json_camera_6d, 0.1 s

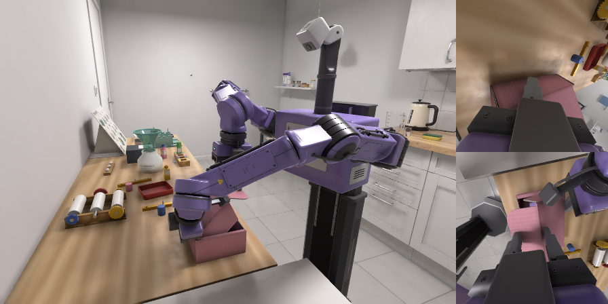R 2 94 677, -8 96 25, -93 2 -36, 48. L -115 220 660, -21 63 74, -28 -77 58, 0. Base. Camera 447, 1 -96 -28
{"right": {"position": [0.002, 0.094, 0.677], "rotation": [0.348, 0.264, -0.899, -0.934, 0.016, -0.357], "gripper": 0.048}, "left": {"position": [-0.115, 0.220, 0.660], "rotation": [-0.938, 0.086, -0.335, -0.276, -0.768, 0.578], "gripper": 0.000}, "base": [0.000, 0.000, 0.000]}

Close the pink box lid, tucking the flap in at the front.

{"right": {"position": [0.001, 0.106, 0.679], "rotation": [0.349, 0.265, -0.899, -0.909, -0.137, -0.393], "gripper": 0.048}, "left": {"position": [-0.114, 0.221, 0.660], "rotation": [-0.938, 0.087, -0.335, -0.277, -0.768, 0.577], "gripper": 0.000}, "base": [0.000, 0.000, 0.000]}
